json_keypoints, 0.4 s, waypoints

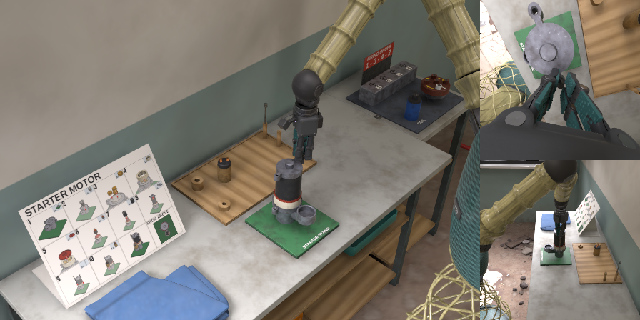R 584 -274 240, 0 0 -100, 23 -97 0, 14. Camera 689 1177 1358, 4 -78 -62, -100 -5 0
{"arm": {"points": [584.1, -274.8, 359.9, 580.4, -257.7, 239.9, 588.3, -290.8, 239.8]}}

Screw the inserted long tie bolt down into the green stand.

{"arm": {"points": [584.3, -275.1, 360.3, 582.3, -264.6, 240.4, 586.8, -284.1, 240.3]}}
